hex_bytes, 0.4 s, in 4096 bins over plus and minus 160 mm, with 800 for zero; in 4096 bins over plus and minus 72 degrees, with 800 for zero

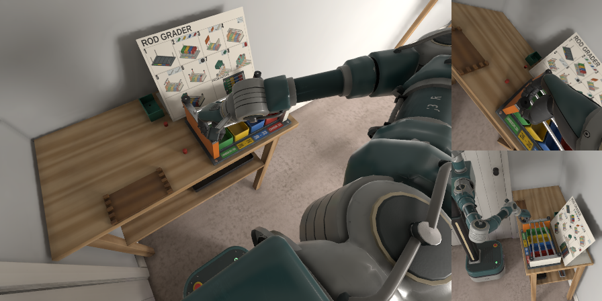R -40 495 355, 0 100 0, -79 1 62, 20, tips 13 29 124, 24 64 126, 6 64 125, -10 42 57, -22 41 51. Base. Head -32 59. Camera 630, 0 86 52, 100 0 0

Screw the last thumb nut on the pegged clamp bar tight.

8088118067F87FFC9AF048008008008008008008008008007F48097FA800800800800800800800800
